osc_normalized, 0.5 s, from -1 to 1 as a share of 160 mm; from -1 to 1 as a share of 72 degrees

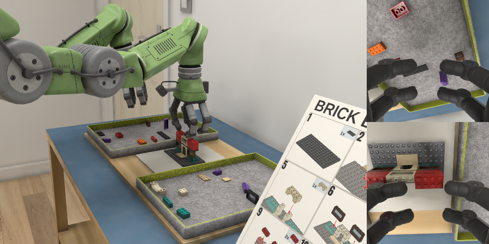R 587 32 69, 1 -1 -100, 0 100 -1, 39, tips 18 -30 131, 18 26 131, -18 25 130, -18 -25 130. L 522 230 101, 22 -11 -97, 42 91 -1, 24, tips 19 20 131, 18 -20 130, -18 -20 130, -18 20 130. Base. Camera 113 -865 425, 43 85 -31, 89 -45 1

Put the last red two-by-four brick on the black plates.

[-0.026, 0.011, 0.042, 0.005, 0.002, 0.000, 0.58, 0.000, 0.047, -0.008, 0.000, -0.035, -0.001, 0.000, -0.032, 0.001, 0.000, 0.029, 0.000, 0.000, 0.000, 0.000, 0.000, 0.000, 0.000, 0.63, 0.000, 0.000, 0.000, 0.000, 0.000, 0.000, 0.000, 0.000, 0.000, 0.000, 0.000, 0.000, 0.000, 0.000, 0.000]
